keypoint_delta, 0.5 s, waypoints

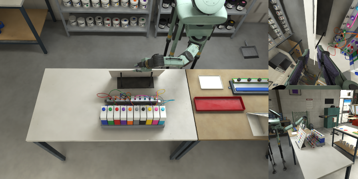R 48 1114 834, -51 78 36, 2 43 -90, 24. Base. Camera 1434, 2 86 51, 100 -3 0

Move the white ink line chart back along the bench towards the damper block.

R500494497500501501501501501 B500500500
